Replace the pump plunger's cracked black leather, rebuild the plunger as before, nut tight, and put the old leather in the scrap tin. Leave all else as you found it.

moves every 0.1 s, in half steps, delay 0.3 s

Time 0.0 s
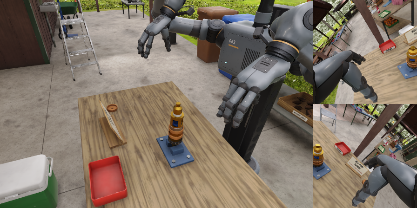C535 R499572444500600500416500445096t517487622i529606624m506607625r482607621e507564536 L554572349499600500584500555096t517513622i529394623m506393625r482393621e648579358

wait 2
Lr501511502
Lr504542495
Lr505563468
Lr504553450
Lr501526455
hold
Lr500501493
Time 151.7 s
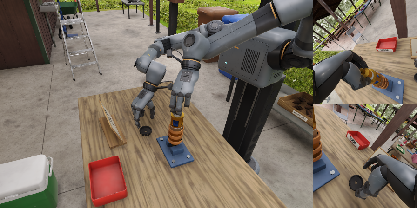C535 R486640415508600494424502435045t517504624i527588625m506544575r487541566e509593523 L520601387500600501552499585021t517472623i525432624m506436623r486458556e614517387

L501500502499592502500t502485496i499509498m500507498
L501500502502582501500t502488497i499508498m500505498
L499500504502576499500t502491498i499507499e513542468
L501502504501576498500t502492498i499506499m500504499e503564459
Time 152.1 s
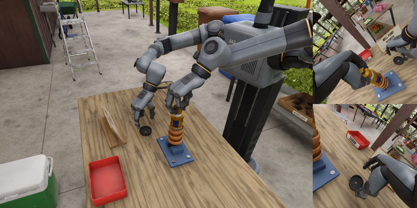C535 R486641415508600494424502435045t517504624i527588625m506544575r487541566e509593523 L520601387499600500597501525022t516472623i525432624m506435624r486457556e628526374

L501502502501576498500t502492498e492576461
L501502502502582499500t502493499i500505499m500503499e476586465
L501502502502592499500t502494499e458586472
L501502502501600498500t502494499m500502499
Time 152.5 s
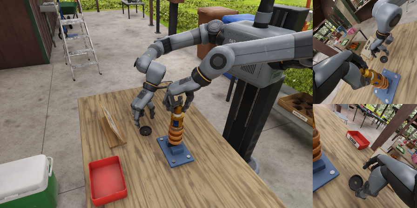C535 R486641415508600494424502435045t517504624i527588625m506544575r487541566e509593523 L519601387499600500595501469023t516473623i525432625m506435624r486457556e629538366

L501502502501608498500t502495499r500500501
L501500502501612498500
L501500502500612500500t501494499e397530537
L502502501500612500500t501492498
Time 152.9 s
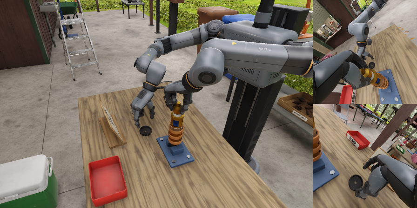C535 R486640415507600494424502435045t517504624i527588625m506544575r487541566e509593523 L519601387499600500551501414023t517473624i525432625m506435624r486457556e617553363

L504500501498612499500i500506499m500503499e398506564
L502500501498604499500r500500499
L502500501498582499500t502490498e433488559
L502502501496564499500e453460558
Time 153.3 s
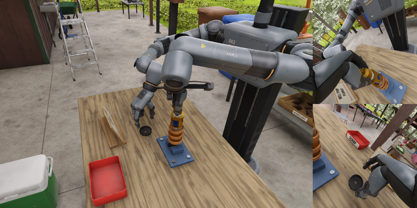C535 R486641415508600494424502435045t517504624i527588625m506544575r487541566e509593523 L519601387499600502471501404023t516474623i525432625m506435624r486457557e595558373

L502502501496556499500t502490498e458434572
L502502501496556499500e458430586
L501500498498558501500t502491498i500504499m500501500e461440591
L501498496498560501500i500503499e470458581
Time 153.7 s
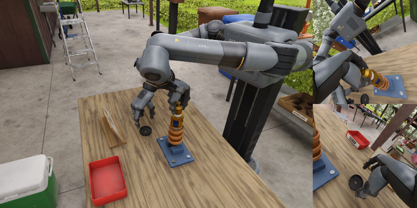C535 R486640415508600494424502435045t517504624i527588625m506544575r487541566e509593523 L519601388499600502426501432023t516475624i525433625m506437623r486457556e584551387

L501498496498560501500
L501498496498550499500t500496500i500502500m500501500
L501500496498536499500t500501500i500501500
L501500498498514501500t500502500i500500499m500499500
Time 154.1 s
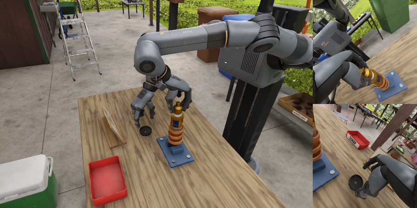C535 R486640415508600494424502435045t517504624i527588625m506544575r487541566e509593523 L519601388499600502405500470023t517474623i525432625m506436624r486457556e578542402

L501500498498492501500t500502500i500499500
L499500498498456499500t500502500i500498500m500497500e499510498
L499500498500418500500t500503500i500497501m500496500e507518473
L501502498500396500500t500506500i501494500m500490500r500501504e530516435
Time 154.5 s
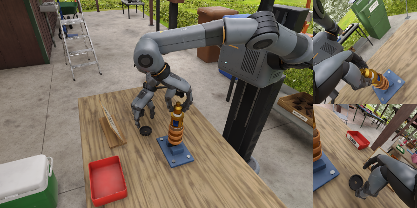C535 R486640415508600494424502435045t517504624i527588625m506544575r487541566e509593523 L519601388499600501402500482026t517476624i525432624m506436624r486457556e578541402

L505502495500390500500t500504500r500503506e555506409
L505498497500388500500r500503507e578500401
L504496501502388501500r500501506e595500401
L502498501502388501500r500500505e608508405
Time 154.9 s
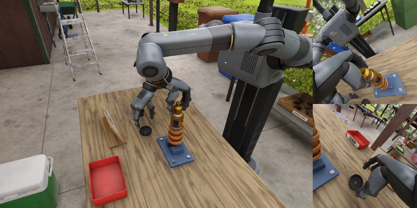C535 R486640415508600494424502435045t517504624i527588625m506544575r487541566e509593523 L519602387500600500436500423038t517481624i526426625m506427624r487459559e584544391

L500498500502388501500e616516415
L500496500499388502500e617508434
L501496502499388502500
L501496504499392504500
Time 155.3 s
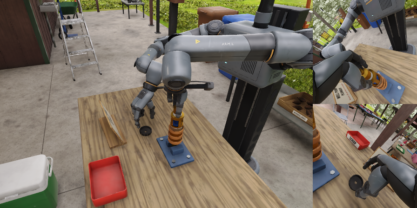C535 R486640415508600494424502435045t517504624i527588625m506544575r487541566e509593523 L519602387501600500513500401040t517482624i526425625m506425624r487460566e604545371

L501496504499400504500e575444506
L501498504499408502500
L501498504501420502500e533434532
L501498504501428502500
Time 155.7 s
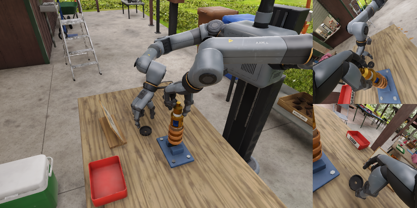C535 R486640415508600494424502435045t517504624i527588625m506544575r487541566e509593523 L519601387500600500580500439040t517482624i526425625m506425624r487460567e624538367

L501498502499432502500
L501500504498432501500e494444544
L501500504498430499500e492474523
L499500502500428500500e490504499
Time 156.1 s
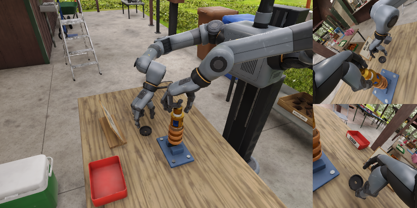C535 R486640415508600494424502435045t517504624i527588625m506544575r487541566e509593523 L519601387500600501600500491040t517482624i526425625m506425624r487460567e628524375

L499502498500416500500e476522487
L498500499499400502500
L498498501499390502500
L497496503500388500500
